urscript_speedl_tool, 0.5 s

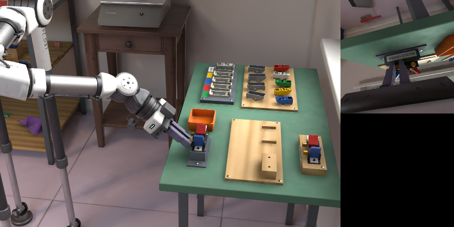R 31 715 1106, 74 66 -13, 18 0 98, 10. Base. Camera 760, -1 50 87, 100 2 0

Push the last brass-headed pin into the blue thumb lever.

speedl(in_tool([-0.008, 0.001, 0.010, 0.00, 0.00, 0.00]), a=5)
rq_move(254)
set_base([0.000, 0.000, 0.000])
